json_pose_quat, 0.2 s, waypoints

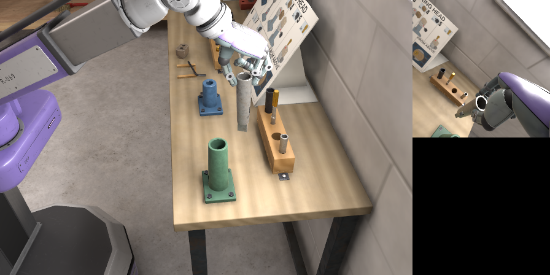R 697 -19 275, 0 0 -100, 96 30 0, 25, tips 15 27 122, 24 66 123, 6 67 123, -8 28 64, -17 31 56. Camera 721 -673 705, -12 74 -67, 99 13 -3
{"arm": {"position": [0.697, -0.019, 0.275], "rotation": [0.000, 0.593, 0.805, -0.001], "gripper": 0.025, "thumb": [0.015, 0.027, 0.122], "index": [0.024, 0.066, 0.123], "middle": [0.006, 0.067, 0.123], "ring": [-0.008, 0.028, 0.064], "little": [-0.017, 0.031, 0.056]}}

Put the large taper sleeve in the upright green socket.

{"arm": {"position": [0.683, -0.034, 0.282], "rotation": [0.000, 0.525, 0.851, -0.001], "gripper": 0.010, "thumb": [0.018, 0.044, 0.116], "index": [0.022, 0.056, 0.121], "middle": [0.006, 0.060, 0.120], "ring": [-0.008, 0.029, 0.062], "little": [-0.016, 0.031, 0.058]}}
